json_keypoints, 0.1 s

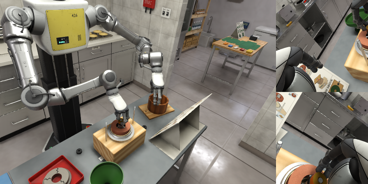R 597 -1 212, 0 0 -100, 99 -13 0, 29, tips 15 29 134, 26 75 136, 5 74 135, -11 47 60. L 618 239 264, 0 -1 -100, -82 57 0, 104, tips 9 10 133, 26 -113 135, 7 -113 135, -11 -43 72. Base. Camera 1096 -488 865, -53 64 -56, 72 68 10
{"right": {"points": [596.7, -0.5, 332.5, 572.8, 2.5, 212.4, 621.2, -3.8, 212.6], "thumb": [15.1, 29.2, 133.8], "index": [26.1, 74.6, 135.7], "middle": [5.5, 73.9, 135.0], "ring": [-10.7, 46.7, 60.3]}, "left": {"points": [617.9, 239.7, 384.1, 567.3, 274.3, 263.9, 668.9, 203.8, 264.4], "thumb": [8.8, 10.1, 133.0], "index": [25.7, -112.8, 134.7], "middle": [7.0, -113.1, 135.4], "ring": [-11.2, -43.4, 71.8]}, "base": [0.0, 0.0, 0.000]}

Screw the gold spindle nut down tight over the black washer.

{"right": {"points": [596.4, -0.4, 332.7, 569.8, -7.7, 212.6, 623.4, 6.4, 212.7], "thumb": [14.1, 24.6, 133.8], "index": [26.2, 77.6, 135.7], "middle": [5.5, 76.7, 135.0], "ring": [-10.6, 46.0, 60.6]}, "left": {"points": [617.9, 239.1, 384.2, 567.2, 274.0, 264.0, 668.9, 203.5, 264.3], "thumb": [8.3, 10.8, 133.0], "index": [25.5, -113.2, 134.8], "middle": [7.0, -113.0, 135.4], "ring": [-11.2, -43.4, 71.7]}, "base": [-0.1, 0.0, 0.000]}
